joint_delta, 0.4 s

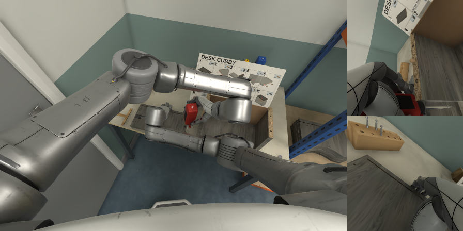R joints 34 6 -64 70 -3 -78 92, 610 17 806, -2 1 -100, 94 -35 -3, 104, tips 6 -38 116, 25 137 117, 7 136 118, -11 136 115. L joints 84 -8 -92 66 -132 108 -92, 504 -120 985, -4 56 -83, -99 -13 -5, 36, tips 14 -22 134, 27 -73 135, 6 -75 135, -10 -76 131. Torso joints 888. Base. Head -5 56. Camera 127 -8 1574, 56 -5 -83, -9 -100 0

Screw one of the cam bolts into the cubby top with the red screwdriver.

R498499496496493504506500t497507504i500499501m500498501r500499501 L499498499496499498499485t497459486i496523492m500512495r500505499
